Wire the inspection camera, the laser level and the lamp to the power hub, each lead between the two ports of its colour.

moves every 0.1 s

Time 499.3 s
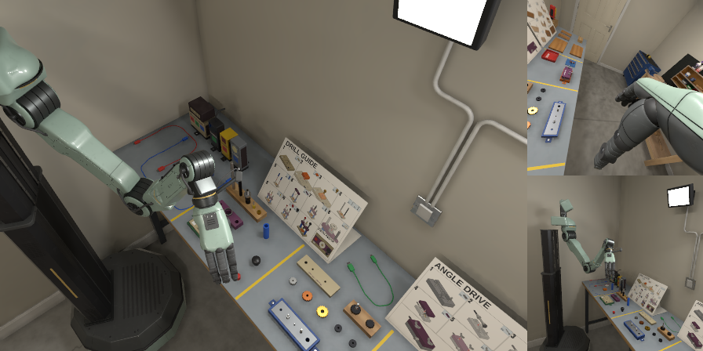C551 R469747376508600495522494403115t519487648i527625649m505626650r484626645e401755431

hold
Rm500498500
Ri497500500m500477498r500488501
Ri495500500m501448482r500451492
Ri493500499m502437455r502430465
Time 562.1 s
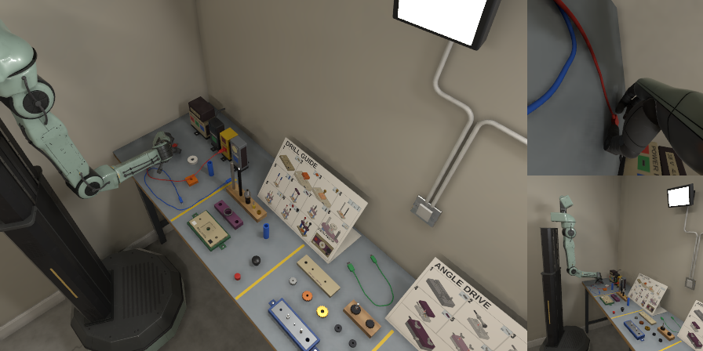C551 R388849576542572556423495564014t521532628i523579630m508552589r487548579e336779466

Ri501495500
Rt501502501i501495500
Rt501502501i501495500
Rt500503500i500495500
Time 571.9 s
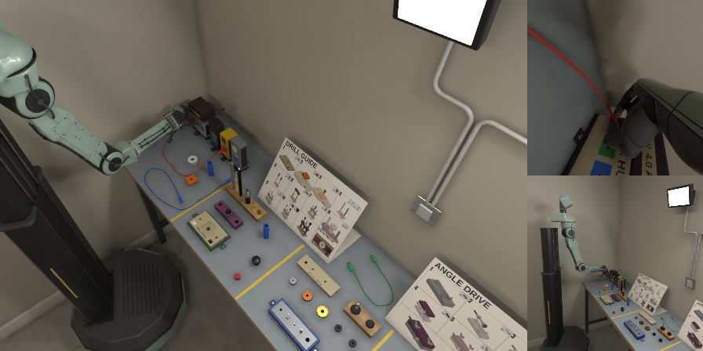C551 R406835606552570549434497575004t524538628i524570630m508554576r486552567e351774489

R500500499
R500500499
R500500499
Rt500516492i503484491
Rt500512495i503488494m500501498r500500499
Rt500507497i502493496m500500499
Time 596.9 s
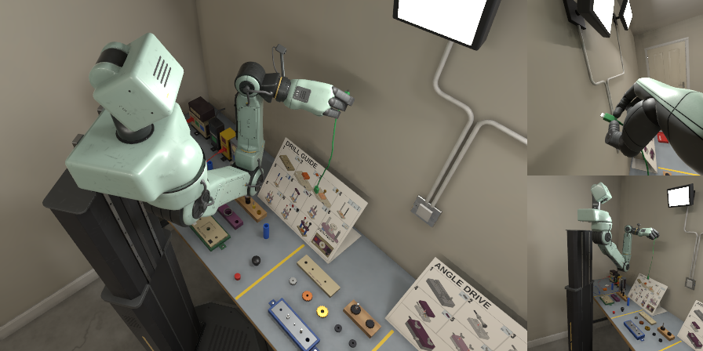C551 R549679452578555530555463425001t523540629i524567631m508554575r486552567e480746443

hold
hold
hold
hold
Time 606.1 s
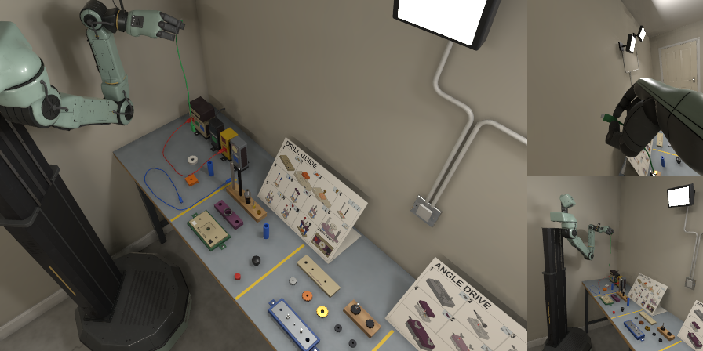C551 R427678545572555543567463436001t522540629i524567632m508554575r486552567e361747523

hold
hold
hold
hold
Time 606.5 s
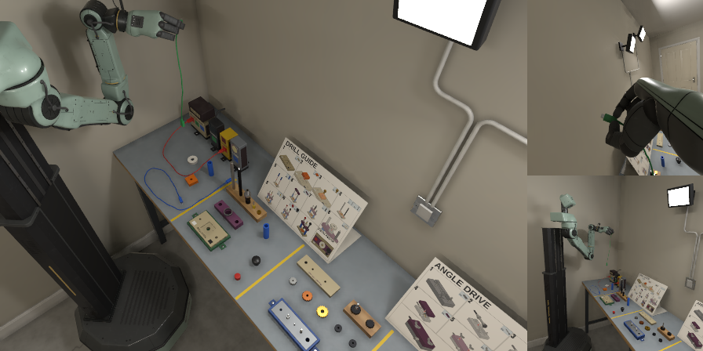C551 R427678545572555543567463436001t522540629i524567632m508554575r486552567e361747523

hold
hold
hold
hold
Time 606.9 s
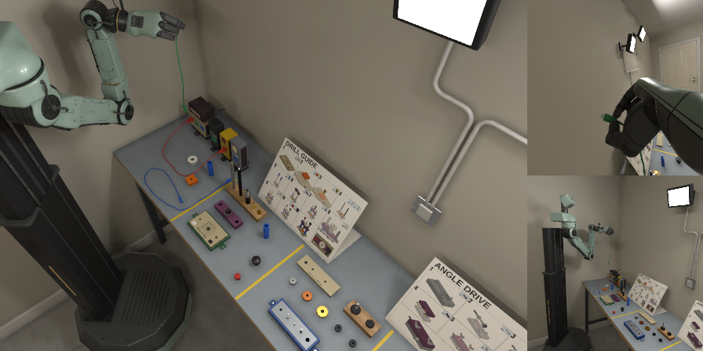C551 R427678545572555543567463436001t522540629i524567632m508554575r486552567e361747523

hold
hold
hold
hold
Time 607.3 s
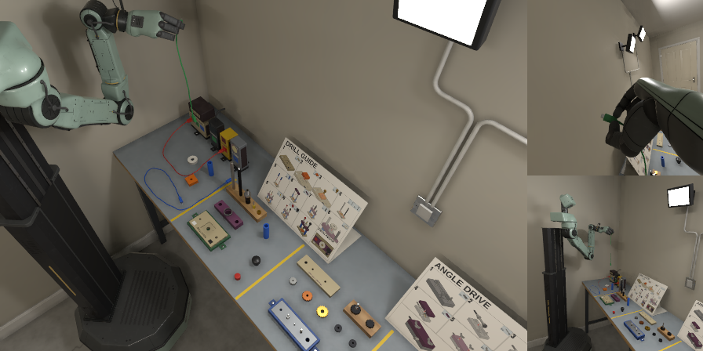C551 R427678545572555543567463436001t522540629i524567632m508554575r486552567e361747523

hold
hold
hold
hold
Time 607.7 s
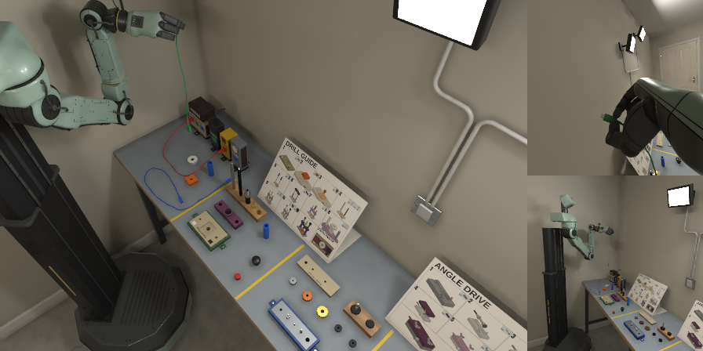C551 R427678545572555543567463436001t522540629i524567632m508554575r486552567e361747523

hold
hold
hold
hold
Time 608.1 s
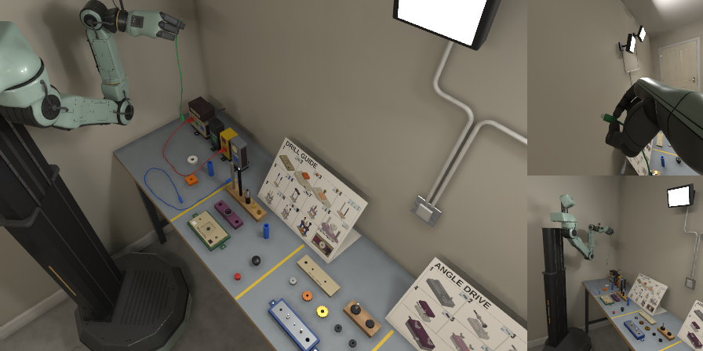C551 R427678545572555543567463436001t522540629i524567632m508554575r486552567e361747523

hold
hold
hold
hold
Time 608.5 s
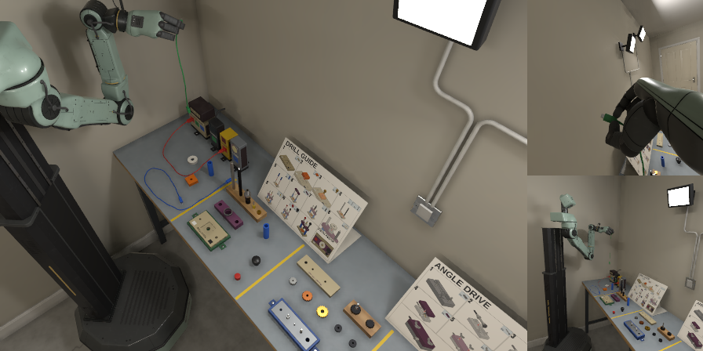C551 R427678545572555543567463436001t522540629i524567632m508554575r486552567e361747523

hold
hold
hold
hold
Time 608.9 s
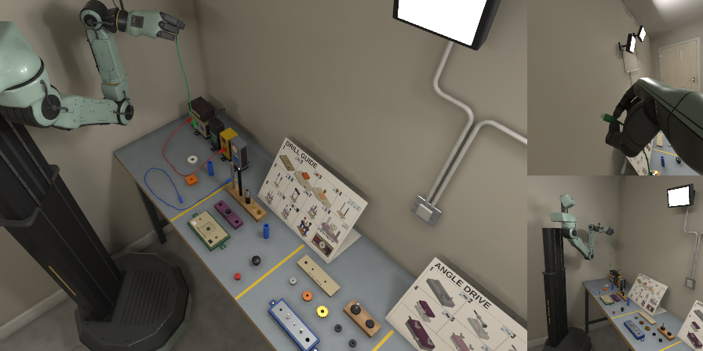C551 R427678545572555543567463436001t522540629i524567632m508554575r486552567e361747523

hold
hold
hold
hold
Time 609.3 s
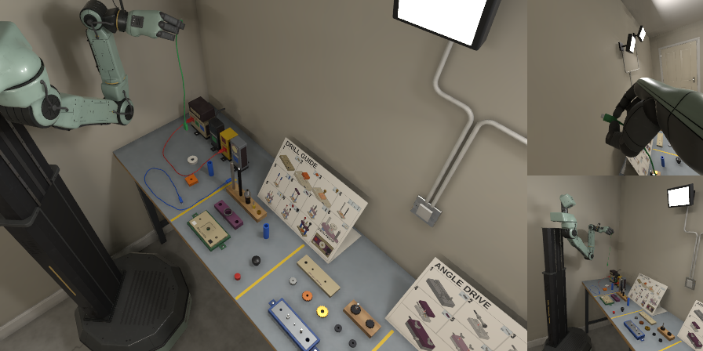C551 R427678545572555543567463436001t522540629i524567632m508554575r486552567e361747523

hold
hold
hold
hold
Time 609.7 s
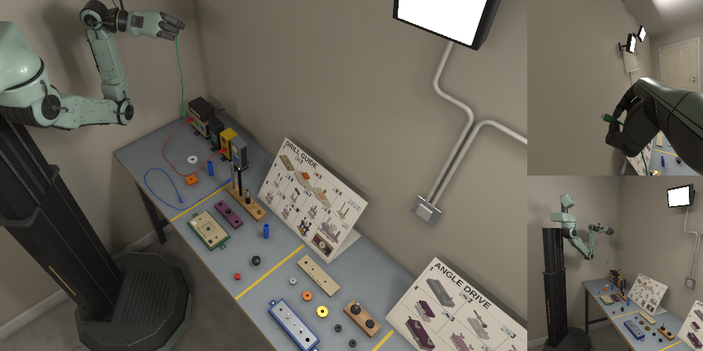C551 R427678545572555543567463436001t522540629i524567632m508554575r486552567e361747523

hold
hold
hold
hold
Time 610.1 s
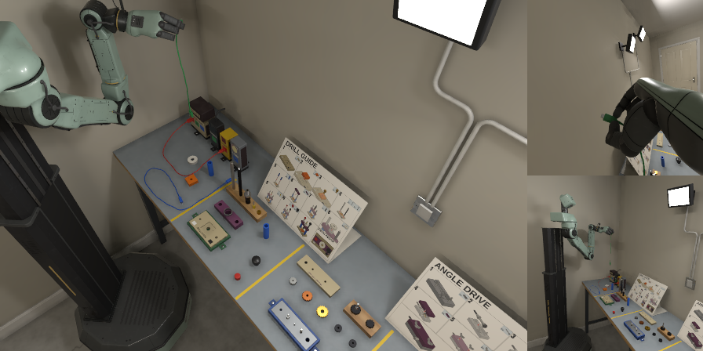C551 R427678545572555543567463436001t522540629i524567632m508554575r486552567e361747523

hold
hold
hold
hold
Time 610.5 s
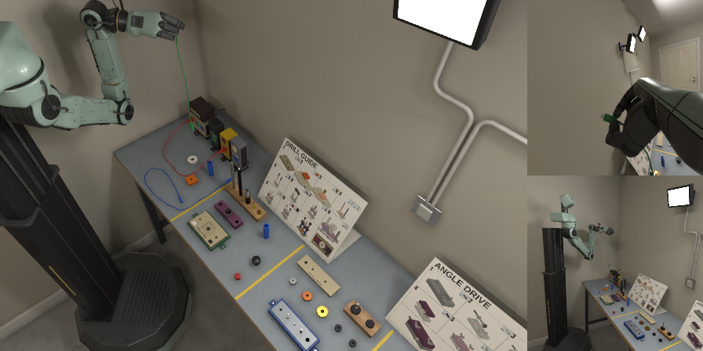C551 R427678545572555543567463436001t522540629i524567632m508554575r486552567e361747523

hold
hold
hold
hold
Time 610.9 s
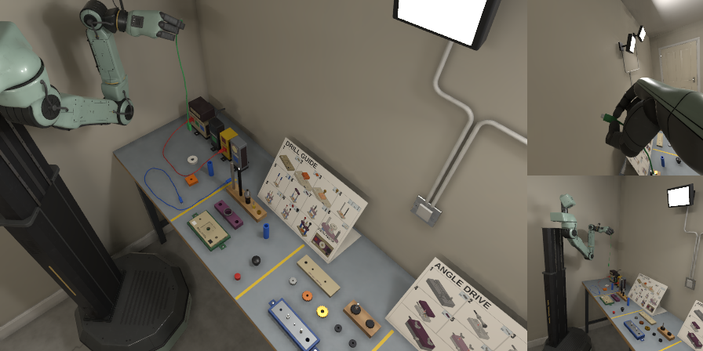C551 R427678545572555543567463436001t522540629i524567632m508554575r486552567e361747523

hold
hold
hold
hold
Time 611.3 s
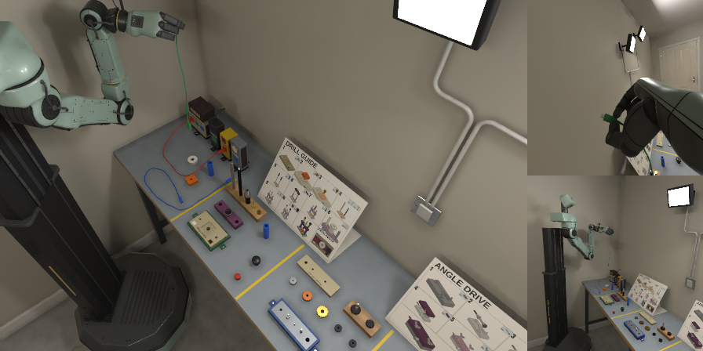C551 R427678545572555543567463436001t522540629i524567632m508554575r486552567e361747523

hold
hold
hold
hold
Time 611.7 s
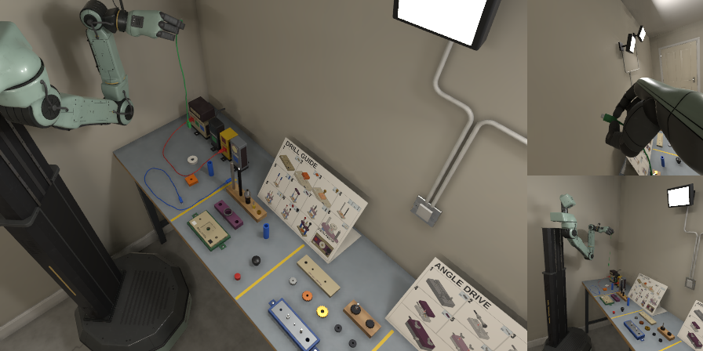C551 R427678545572555543567463436001t522540629i524567632m508554575r486552567e361747523

hold
hold
hold
hold
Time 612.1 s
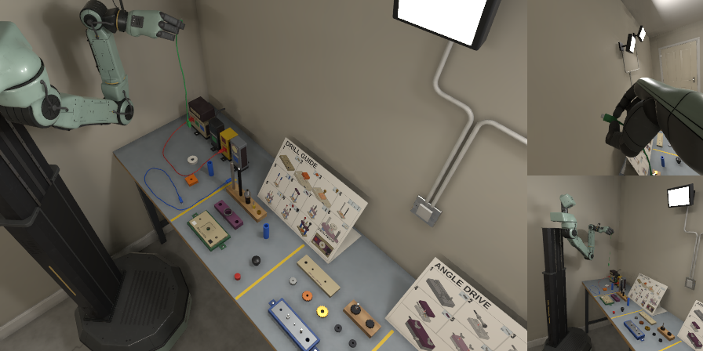C551 R427678545572555543567463436001t522540629i524567632m508554575r486552567e361747523

hold
hold
hold
hold
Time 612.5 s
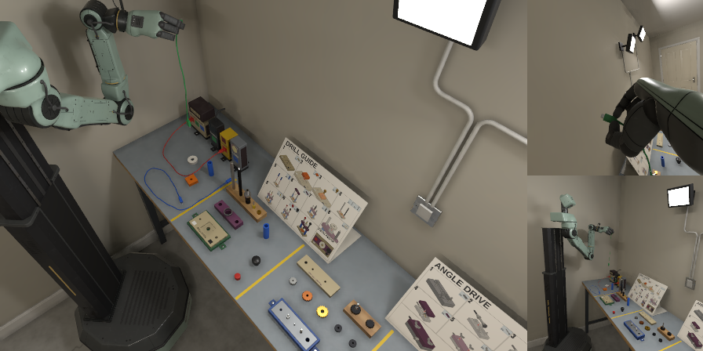C551 R427678545572555543567463436001t522540629i524567632m508554575r486552567e361747523

hold
hold
hold
hold
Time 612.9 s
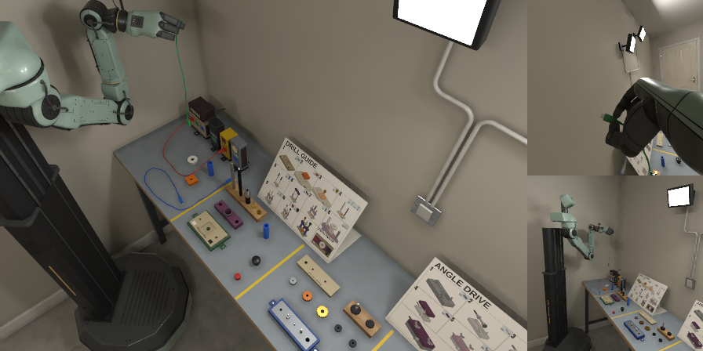C551 R427678545572555543567463436001t522540629i524567632m508554575r486552567e361747523

hold
hold
hold
hold
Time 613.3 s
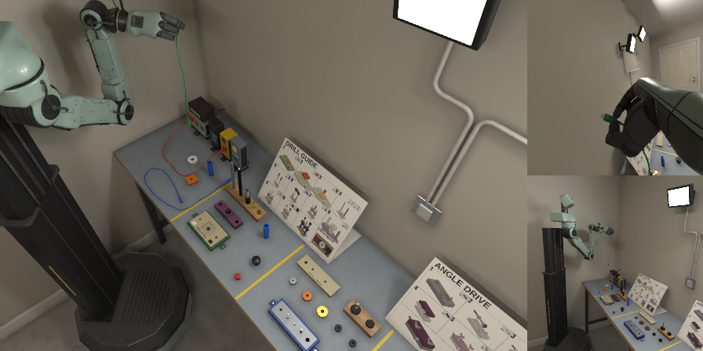C551 R427678545572555543567463436001t522540629i524567632m508554575r486552567e361747523

hold
hold
hold
hold
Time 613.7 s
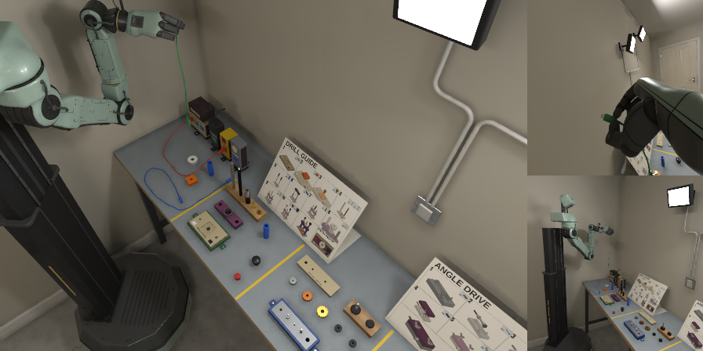C551 R427678545572555543567463436001t522540629i524567632m508554575r486552567e361747523

hold
hold
hold
hold
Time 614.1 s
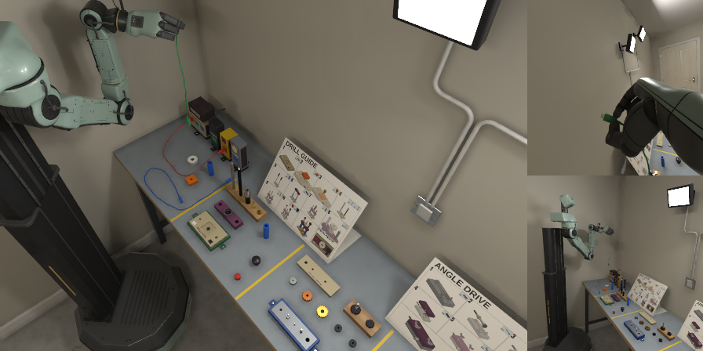C551 R427678545572555543567463436001t522540629i524567632m508554575r486552567e361747523

hold
hold
hold
hold
hold
